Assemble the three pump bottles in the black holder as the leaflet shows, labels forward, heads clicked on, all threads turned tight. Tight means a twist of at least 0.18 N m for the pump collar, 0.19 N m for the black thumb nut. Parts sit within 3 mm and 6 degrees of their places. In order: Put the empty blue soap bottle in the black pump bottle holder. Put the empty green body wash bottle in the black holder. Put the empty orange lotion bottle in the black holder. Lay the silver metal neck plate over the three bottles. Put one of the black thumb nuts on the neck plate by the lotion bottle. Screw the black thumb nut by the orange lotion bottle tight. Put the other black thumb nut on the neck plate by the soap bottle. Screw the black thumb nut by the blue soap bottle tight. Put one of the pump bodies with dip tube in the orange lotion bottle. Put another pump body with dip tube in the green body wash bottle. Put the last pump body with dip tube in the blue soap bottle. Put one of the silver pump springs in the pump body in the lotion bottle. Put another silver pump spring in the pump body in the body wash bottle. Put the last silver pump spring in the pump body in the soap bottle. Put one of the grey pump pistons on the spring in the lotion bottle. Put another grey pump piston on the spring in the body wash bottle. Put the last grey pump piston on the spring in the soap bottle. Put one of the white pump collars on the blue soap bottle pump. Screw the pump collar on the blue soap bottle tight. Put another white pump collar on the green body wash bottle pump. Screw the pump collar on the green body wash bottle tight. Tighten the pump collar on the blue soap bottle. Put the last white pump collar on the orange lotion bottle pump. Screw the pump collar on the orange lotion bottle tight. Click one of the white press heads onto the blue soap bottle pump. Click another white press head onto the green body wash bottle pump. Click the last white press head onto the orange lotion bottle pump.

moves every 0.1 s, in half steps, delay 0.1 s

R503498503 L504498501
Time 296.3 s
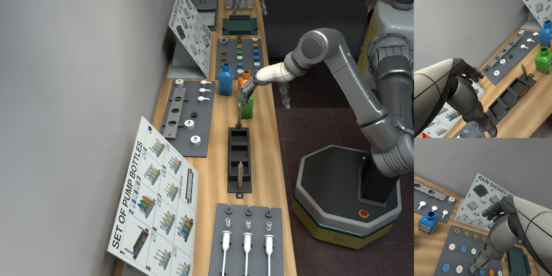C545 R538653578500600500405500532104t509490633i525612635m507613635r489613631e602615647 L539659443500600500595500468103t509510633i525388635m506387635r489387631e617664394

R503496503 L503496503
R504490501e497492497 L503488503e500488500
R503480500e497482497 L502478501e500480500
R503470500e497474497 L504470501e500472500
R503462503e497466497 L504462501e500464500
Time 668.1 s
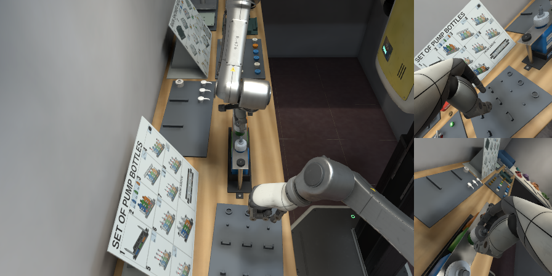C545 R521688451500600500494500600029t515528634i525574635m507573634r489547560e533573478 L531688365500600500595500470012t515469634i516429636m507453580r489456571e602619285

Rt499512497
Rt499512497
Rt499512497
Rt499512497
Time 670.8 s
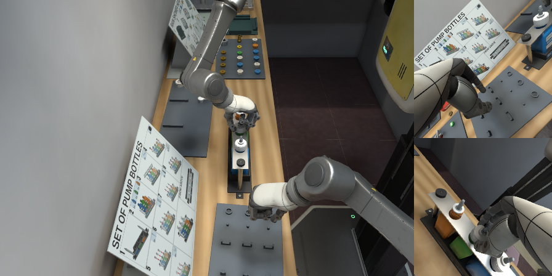C545 R521690450500600501599500510029t515528634i526575636m507573634r489547560e531590504 L531688365500600500595500470012t515469634i516429636m507453580r489456571e602619285

R499500504499606502500t499514496
R502500504499608502500t499514496
R500500506497608500500t499514496e529496598
R502500507497608500500t499515496
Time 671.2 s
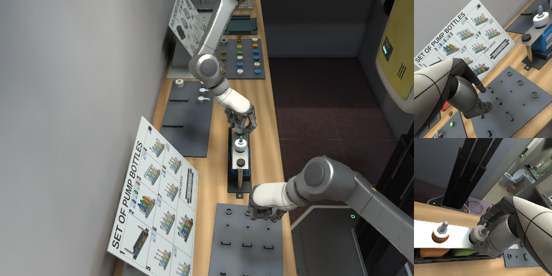C545 R520690451501600501576500435029t515528634i526574636m507573634r489547560e536589524 L531688365500600500595500470012t515469634i516429636m507453580r489456571e602619285

R503500505499608502500t499515496
R503500505497608503500t499515496
R503500505497608503500t499515496
R505498504499608502500t499515496
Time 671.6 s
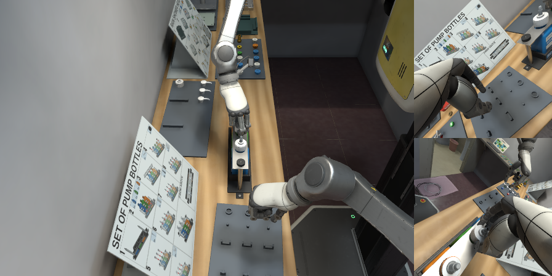C545 R520690451501600501516501401029t515528634i526574636m507573634r489547560e540586536 L531688365500600500595500470012t515469634i516429636m507453580r489456571e602619285

R504498501499608502500t499515496
R503498500500608503500t499515496e488478471
R504498501500608503500t499515496e488518480
R507500504503608503500t499515496i499492498e491564495
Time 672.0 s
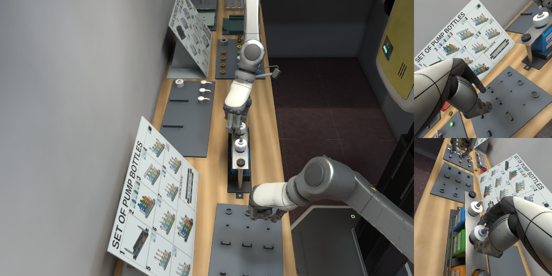C545 R520690451501600499431500428029t515528634i526574636m507573634r489547560e540581534 L531689365500600500595500470012t515469634i516429636m507453580r489456571e602619285

R509502505504608501500t499515496m500495499
R509502505504608501500t499515496
R507500501504606501500t499515496e473554427
R507500498504608501500t499515496e473546417
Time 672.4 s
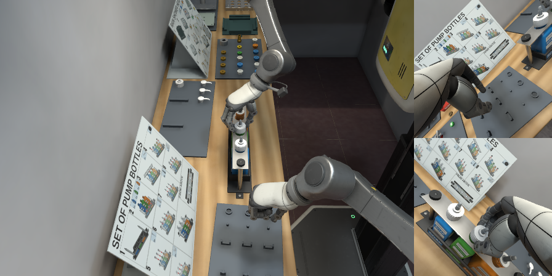C545 R520690452501600498400501491029t515528634i526574636m507572634r489547560e538592530 L531688366500600500595500470012t515469634i516429636m507453580r489456571e602619285

R507500498504588501500t499515496
R507500498504544501500t499515496
Rt499515496
Rt499515496
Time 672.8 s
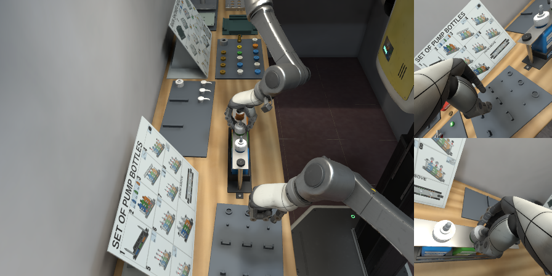C545 R521691451501600499412501548029t515528634i526574635m507572634r489547560e534600518 L531689365500600500595500470012t515469634i516429636m507453580r489456571e602619285

Rt499515496
Rt499515496
Rt499508498i499496499m500497499
R502498501500496500500t500501500i500499500m500499500
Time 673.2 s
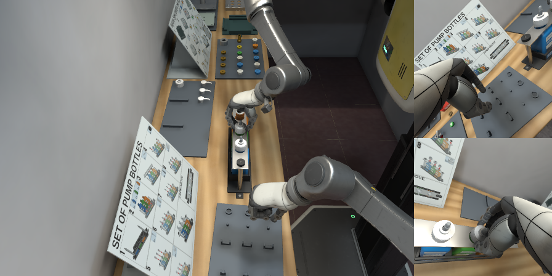C545 R521691451500600500412500548029t515528634i526574635m507572634r489547560e534600517 L531688365500600500595500470012t515469634i516429636m507453580r489456571e602619285

R503500503500492500500t500499500i500501500m500501500
R503500503500488500500
R500498503498468499500t500500499i500501500m500501500
R499498502497432500500t500499500i500501500m500502500e511464546
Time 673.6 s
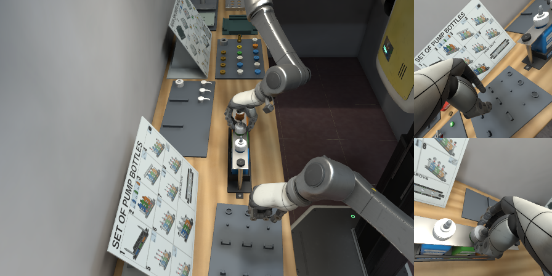C545 R521691451500600500409500541032t515526634i526576636m507574634r489547560e534599519 L531688365500600500595500470012t515469634i516429636m507453580r489456571e602619285

R500498503497404500500t499496500i500505500m500505500
R503496503497394500500t499493500i500506500m500509500r500498505e525452573
R502496504497392500500t499495500m500506501r500497507
R502498501497392500500r500497507e528458560
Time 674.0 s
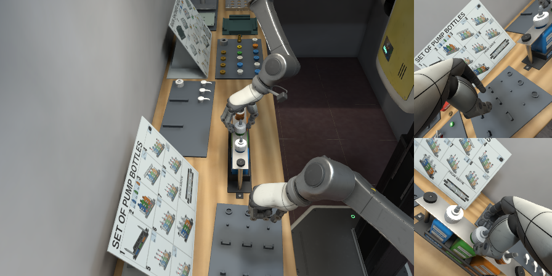C545 R521691451500600501404500472043t514521634i526581636m507580634r489546563e539589533 L531688365500600500595500470012t515469634i516429636m507453580r489456571e602619285

R500498503498394499500r500499506
R502496504498394499500
R502496504497392497500r500500503
R500498503497392497500
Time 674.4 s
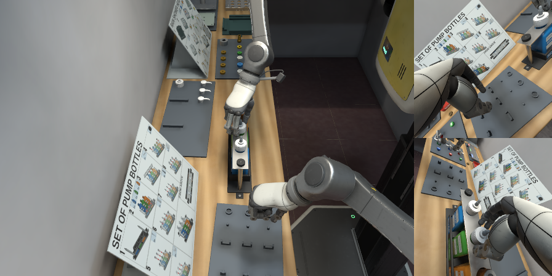C545 R521691451500600501445501416046t514520634i526582636m507582635r489544570e542583538 L531688365500600500595500470012t515469634i516429636m507453580r489456571e602619284

R500498503497394497500
R502498501498394499500e476512454
R502498501498394499500
R502498501500394497500
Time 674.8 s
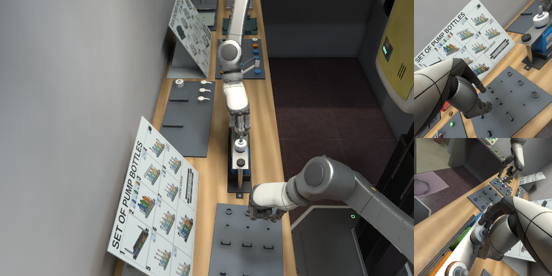C545 R520691451499600500532500405046t514520634i526582636m507582635r489544571e538583529 L531688365500600500595500470012t515469634i516429636m507453580r489456571e602619285

R501498498501394498500
R501498498501394498500
R503498500501394498500
R503498500503394500500
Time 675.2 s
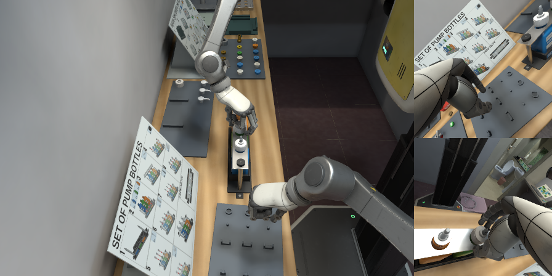C545 R521691451500600499586499448046t514520634i526582636m507582635r489544571e533585515 L531688365500600500595500470012t515469634i516429636m507453580r489456571e602619285

R504498501503392500500
R504496501502392501500e493506410
R502498501502394501500
R502498501502394501500
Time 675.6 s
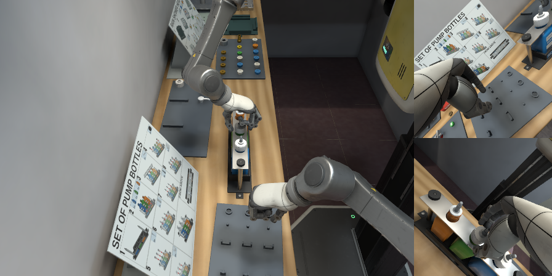C545 R521690451500600498596500526046t514520634i526582636m507582635r489544571e530586497 L531688365500600500595500470012t515469634i516429636m507453580r489456571e602619285

R503498500502394501500
R504498501503394503500
R504498501503394503500e508470447
R503496503502392501500e507472467
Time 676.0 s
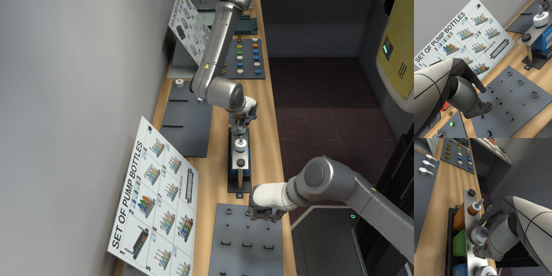C545 R521691451500600499540501592046t514520634i526582636m507582635r489544571e531578480 L531688365500600500595500470012t515469634i516429636m507453580r489456571e602619285

R503498503502392501500
R503498503502394501500e505472491
R503498500500414500500
R503498500500456500500
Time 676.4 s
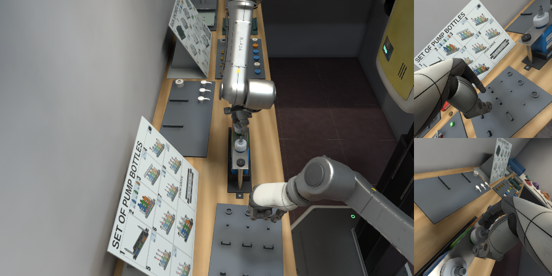C545 R521691451501600500463501593046t514520634i526582636m507582635r489544571e533572479 L531688365500600500595500470012t515469634i516429636m507453580r489456571e602619285

hold
R503498500
hold
Rt500503500i500496500m500497500
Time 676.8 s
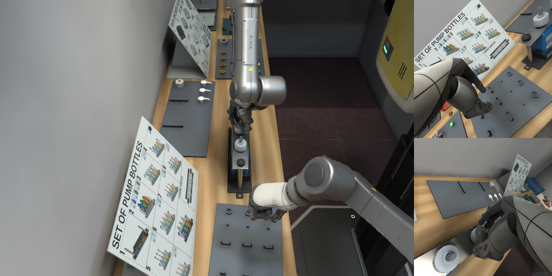C545 R521690451501600500453500588046t514520634i526582636m507582635r489544571e533571478 L531688365500600500595500470012t515469634i516429636m507453580r489456571e602619285

Rt501506500i500493500m500493500
Rt501509500i500490500m500490500
Rt502511500i499494500m500493500
Rt500503500i499494500m500495500
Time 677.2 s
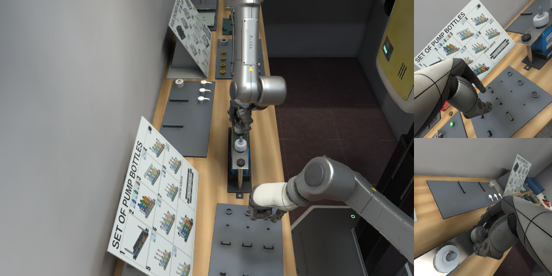C545 R521690451501600500453500588034t514525634i526575636m507575635r489544571e533571478 L531688365500600500595500470012t515469634i516429636m507453580r489456571e602619285

Rt500503499i499497499m500498499
Rt501514496i499491497m499492497r500500498
Rt502525492i499488496m499489495r500500497
R503500503500520500500t502528491i498487496m499488495r500500497
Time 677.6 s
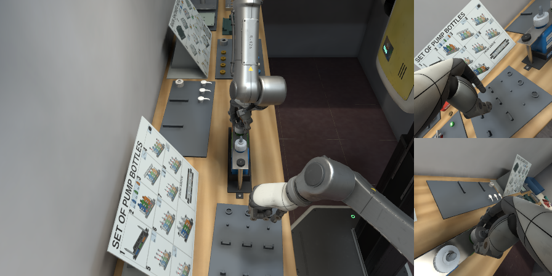C545 R521690451501600500453500588030t515526634i526572635m507572635r489544570e533571478 L531688365500600500595500470012t515469634i516429636m507453580r489456571e602619285

R502498501500562500500t502528491i498485496m500487495r500500497
R502500501500594500500t502527491r500500497
R502500501500606500500t502527491r500500497
R502500501500608500500t502527491r500500497
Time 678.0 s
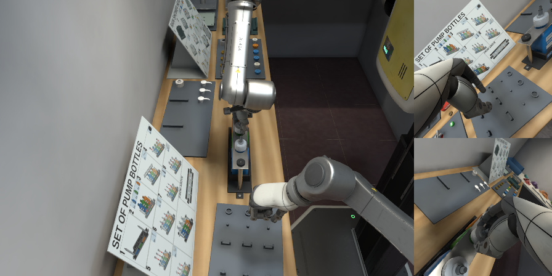C545 R521690451500600500492500600028t515528634i526572635m507572635r489544567e532577480 L531688365500600500595500470012t515469634i516429636m507453580r489456571e602619285

R502500501500606500500t502527491r500501497
R503500503500606500500t502527491r500501497
R503500503499608502500t502527491r500501497
R500500503499608502500t502527491r500501498
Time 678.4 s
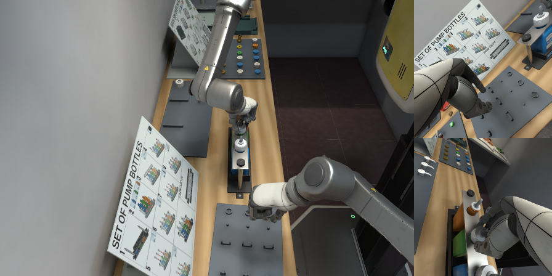C545 R521691451500600501566499575028t515528634i526572635m507572635r489545563e530588489 L531688365500600500595500470012t515469634i516429636m507453580r489456571e602619285

R500500503497606500500t502527491e505528575
R502500504497608500500t502527491r500502499
R502500504498608499500t502527491
R503500503498608499500t502527491
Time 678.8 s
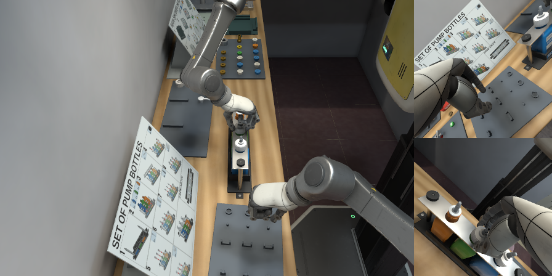C545 R521691451500600501600500493028t515528634i526572635m507572635r489546560e532594511 L531688365500600500595500470012t515469634i516429636m507453580r489456571e602619285

R503500503499608502500t502527491
R502500504499608502500t502527491
R502500504497608500500t502527491e535492592
R503500503496608502500t502527491
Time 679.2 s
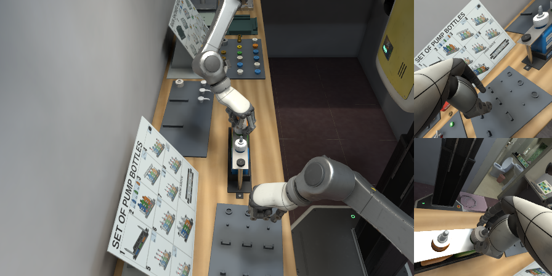C545 R520691451501600501563501423028t515528634i526572635m507572635r489547560e538593531 L531688365500600500595500470012t515469634i516429636m507453580r489456571e602619284

R503500503497608503500t502527491
R503500503499608502500t502527491
R504500501499606502500t502527491
R504500498499606502500t502527491
